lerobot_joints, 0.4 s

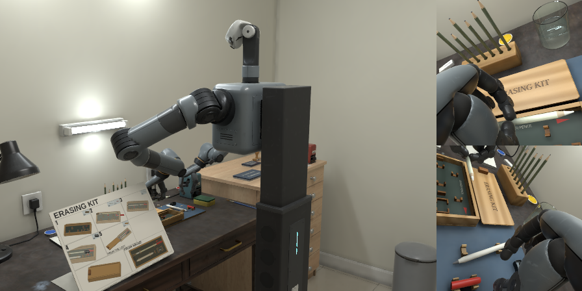R joints 58 63 -101 105 50 -10 27, 505 -125 91, -5 9 -99, 60 80 4, 13, tips 17 26 123, 25 67 125, 6 44 75, -13 40 66. L joints 45 52 -88 116 18 -72 117, 471 96 104, -9 -16 -98, -92 -37 14, 0, tips 17 -37 108, 24 -52 110, 6 -45 63, -14 -43 56. Torso joints 756. Base. Camera -901 1301 696, 64 -75 -19, -76 -65 0
{"right_j1.pos": 58.0, "right_j2.pos": 62.9, "right_j3.pos": -100.5, "right_j4.pos": 104.8, "right_j5.pos": 49.9, "right_j6.pos": -10.3, "right_j7.pos": 27.4, "right_grip.pos": 13, "right_thumb_x.pos": 16.7, "right_thumb_y.pos": 26.0, "right_thumb_z.pos": 123.3, "right_index_x.pos": 25.3, "right_index_y.pos": 66.5, "right_index_z.pos": 124.9, "right_middle_x.pos": 5.6, "right_middle_y.pos": 44.1, "right_middle_z.pos": 74.6, "right_ring_x.pos": -13.1, "right_ring_y.pos": 40.0, "right_ring_z.pos": 66.3, "left_j1.pos": 45.1, "left_j2.pos": 52.2, "left_j3.pos": -88.1, "left_j4.pos": 115.8, "left_j5.pos": 18.0, "left_j6.pos": -72.1, "left_j7.pos": 117.1, "left_grip.pos": 0, "left_thumb_x.pos": 16.9, "left_thumb_y.pos": -36.9, "left_thumb_z.pos": 108.3, "left_index_x.pos": 24.3, "left_index_y.pos": -51.5, "left_index_z.pos": 109.9, "left_middle_x.pos": 5.6, "left_middle_y.pos": -45.2, "left_middle_z.pos": 63.0, "left_ring_x.pos": -13.6, "left_ring_y.pos": -43.2, "left_ring_z.pos": 56.4, "t1.pos": 755.9, "forward.pos": 0.0, "left.pos": 0.0, "turn_left.pos": 0.0}

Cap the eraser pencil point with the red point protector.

{"right_j1.pos": 64.4, "right_j2.pos": 60.4, "right_j3.pos": -109.9, "right_j4.pos": 104.1, "right_j5.pos": 53.9, "right_j6.pos": -7.2, "right_j7.pos": 14.8, "right_grip.pos": 14, "right_thumb_x.pos": 16.7, "right_thumb_y.pos": 25.9, "right_thumb_z.pos": 123.3, "right_index_x.pos": 25.3, "right_index_y.pos": 67.4, "right_index_z.pos": 124.9, "right_middle_x.pos": 5.6, "right_middle_y.pos": 44.1, "right_middle_z.pos": 74.6, "right_ring_x.pos": -13.3, "right_ring_y.pos": 40.3, "right_ring_z.pos": 66.1, "left_j1.pos": 45.1, "left_j2.pos": 52.3, "left_j3.pos": -88.0, "left_j4.pos": 116.0, "left_j5.pos": 18.0, "left_j6.pos": -72.2, "left_j7.pos": 117.1, "left_grip.pos": 0, "left_thumb_x.pos": 24.9, "left_thumb_y.pos": -58.8, "left_thumb_z.pos": 97.1, "left_index_x.pos": 23.3, "left_index_y.pos": -27.4, "left_index_z.pos": 83.8, "left_middle_x.pos": 5.6, "left_middle_y.pos": -45.3, "left_middle_z.pos": 62.9, "left_ring_x.pos": -13.5, "left_ring_y.pos": -43.2, "left_ring_z.pos": 56.3, "t1.pos": 755.1, "forward.pos": 0.1, "left.pos": -0.2, "turn_left.pos": 0.0}
